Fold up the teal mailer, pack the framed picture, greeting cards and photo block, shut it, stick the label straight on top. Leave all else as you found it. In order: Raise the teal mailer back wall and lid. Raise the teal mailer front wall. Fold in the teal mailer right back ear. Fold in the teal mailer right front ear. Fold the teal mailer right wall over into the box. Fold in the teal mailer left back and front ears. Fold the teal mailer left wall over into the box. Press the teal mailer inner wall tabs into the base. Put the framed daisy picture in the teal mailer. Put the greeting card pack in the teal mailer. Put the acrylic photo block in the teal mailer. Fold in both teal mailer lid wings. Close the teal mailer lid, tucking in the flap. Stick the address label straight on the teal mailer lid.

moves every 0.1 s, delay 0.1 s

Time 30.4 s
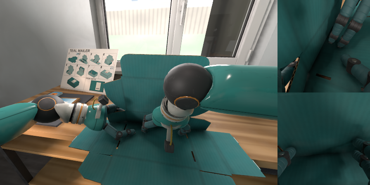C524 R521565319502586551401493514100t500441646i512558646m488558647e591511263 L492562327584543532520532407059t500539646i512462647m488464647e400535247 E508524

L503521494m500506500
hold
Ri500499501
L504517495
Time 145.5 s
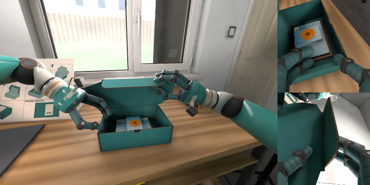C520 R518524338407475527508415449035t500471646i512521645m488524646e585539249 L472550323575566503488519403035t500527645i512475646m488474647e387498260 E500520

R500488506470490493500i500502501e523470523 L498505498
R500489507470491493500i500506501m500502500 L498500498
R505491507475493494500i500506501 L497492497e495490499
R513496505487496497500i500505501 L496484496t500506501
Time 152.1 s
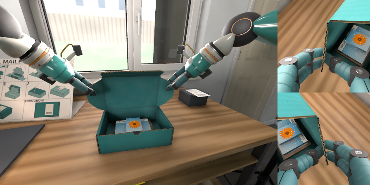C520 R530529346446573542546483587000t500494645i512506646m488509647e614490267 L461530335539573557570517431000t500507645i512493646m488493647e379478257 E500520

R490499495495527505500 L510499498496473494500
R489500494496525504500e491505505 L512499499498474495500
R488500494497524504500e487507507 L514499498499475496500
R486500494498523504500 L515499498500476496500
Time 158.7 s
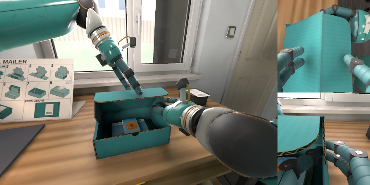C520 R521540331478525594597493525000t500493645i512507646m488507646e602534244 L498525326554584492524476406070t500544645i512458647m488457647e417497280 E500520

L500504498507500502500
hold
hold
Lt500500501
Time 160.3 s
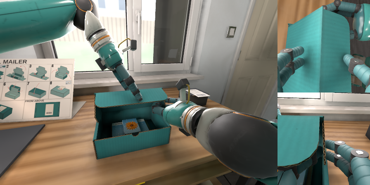C520 R521540331478525594597493524000t500491645i512508646m488508647e602534244 L498527326552585499525484404070t500544645i512458647m488457647e415498278 E500520

Rt500491500i500509500m500509500
Rt500490499i500507500
Rt500493500m500506500
Ri500503500
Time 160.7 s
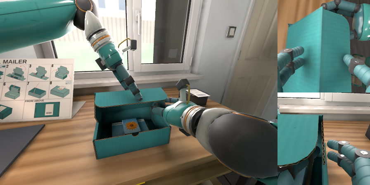C520 R522541331478525594597493524015t500483645i512515646m488515647e602534244 L498527326552585499525484404070t500544645i512458647m488457647e415498278 E500520

Lt500500501
Rt500501500
Rt500501500
hold
hold
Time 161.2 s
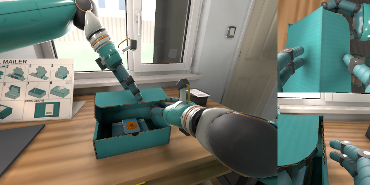C520 R521540331478525594597493524020t500481645i512518646m488518647e602534244 L498527326552585499525484404070t500544646i512458647m488457647e415498278 E500520

R502499493500497500500e505501492
R504496484500494500500e513502482
R506494478500491500500e518501477 L501501500
R506494477500490500500e519499476
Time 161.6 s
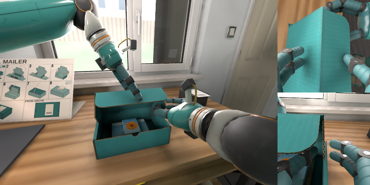C520 R522540328474525593596493528020t500481645i512518646m488518647e604534240 L498527326552585499525484404070t500544646i512458647m488457647e415498278 E500520

R514497487500484500500e533484478
R525499501500475500500e551457488
R532499512497474500500 Lt500500499
R529495526489485497500e535430531
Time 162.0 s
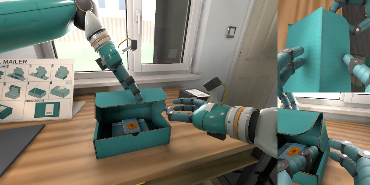C520 R530538323448525582583492555020t500481645i512518646m488518647e619526232 L498527326552585499525484404070t500544646i512458647m488457647e415498278 E500520

R521492538482498493500e513435547
R511492545478503491500e495446553
R504494547477504490500e481460553
R493498546476504490500e467470556
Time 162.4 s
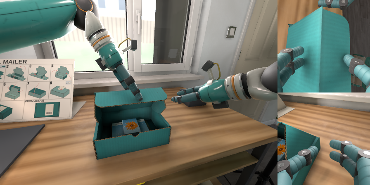C520 R537536339448550569580500560020t500481645i512518646m488518647e626500248 L498527326552585499525484404070t500544645i512458647m488457647e415498278 E500520

R482501544475504490500
R470502539475504490500
R462505532476504490500 Lt500500501
R459508521477504491500
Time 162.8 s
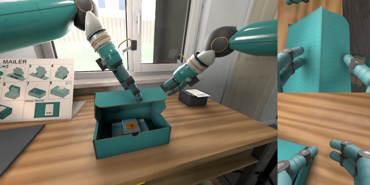C520 R528538356460578549583508555020t500481645i512518646m488518647e608490272 L498528326552585499525484404070t500544645i512458647m488457647e415498278 E500520

R458509514478503493500
R457511506480500500500
R457514500481498509500
R465516496484498513500
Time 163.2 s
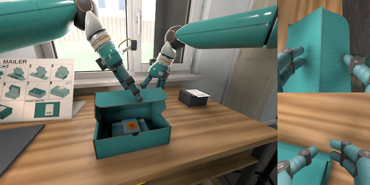C520 R509542360464591522584521550020t500481645i512518646m488518647e577487286 L498527326552585499525484404070t500544646i512458647m488457647e415498278 E500520

R476516495488498511500
R482514495490498509500
R483513494491498508500
R488509495494499506500
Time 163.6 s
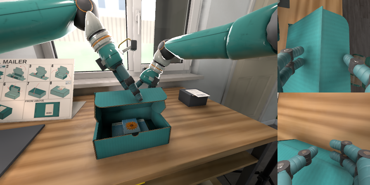C520 R498548357450586503577543546020t500481645i512518646m488518647e558490287 L498527326552585499525484404070t500544646i512458647m488457647e415498278 E500520

hold
hold
hold
R500501500
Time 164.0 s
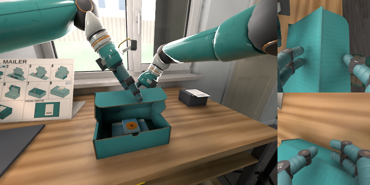C520 R496550356446584499575548545020t500481645i512518646m488518647e550489286 L498527326552585499525484404070t500544646i512458647m488457647e415498278 E500520

hold
R500502499
R499506497
R498510494 L500502500502500500500
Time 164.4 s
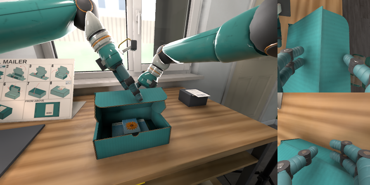C520 R495551356447585500575548545020t500481645i512518646m488518647e551490286 L498527326552585499525484404070t500544646i512458647m488457647e415498278 E500520

R497511493 L501506501506500501500
R497508494 L501509502509500503500
R499505496 L500511503510500503500
L499513504510500502500t500500499
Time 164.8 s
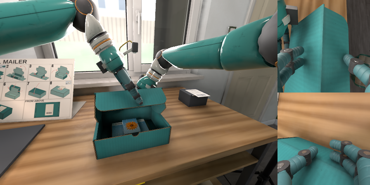C520 R494554353447585500575548545020t500481645i512518646m488518647e555494286 L498529326550586505525491404070t500544646i512458647m488457647e414499278 E500520

L499515505508500502500
L499515506505500501500
L498516507t500498500
L498517507501499500500
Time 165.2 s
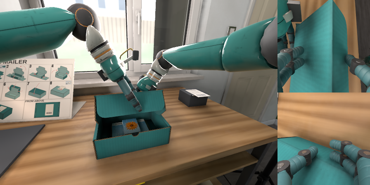C520 R495555353447585500575548545020t500481645i512518646m488518647e556494286 L498535329548587514525502403071t500546645i512458647m488457647e413502276 E500520

L499515504503499501500t500497501
L500512500504500501500t500496501
L500507500503500501500
Lt500495501
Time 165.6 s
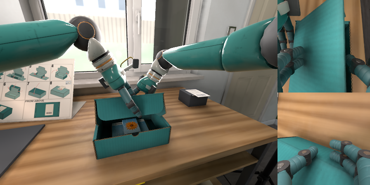C520 R494555353447584500575548545020t500481645i512518646m488518647e556494286 L498540330548586517525506403072t500546645i512458647m488457647e412505275 E500520

Lt500495500
hold
hold
L499502501
